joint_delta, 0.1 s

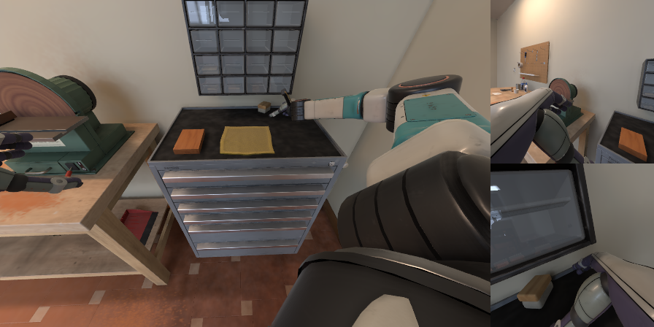R joints 115 90 -135 79 10 -31 159, 514 -748 30, 82 -8 -57, 0 -99 14, 93, tips 15 -9 122, 24 104 119, 6 105 123, -9 32 79, -18 32 70. L joints 38 17 -24 143 20 -88 71, 465 7 198, 39 -70 -59, -91 -19 -37, 93, tips 15 10 122, 21 -103 119, 4 -105 123, -13 -106 119, -28 -101 98. Torso joints 406. Camera 103 -62 363, 51 -55 -66, -73 -68 0

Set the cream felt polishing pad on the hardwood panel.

R389450588450510511526497t500509502i500495502m500495501r500499498l501500499 L503501499501501498502500 T499
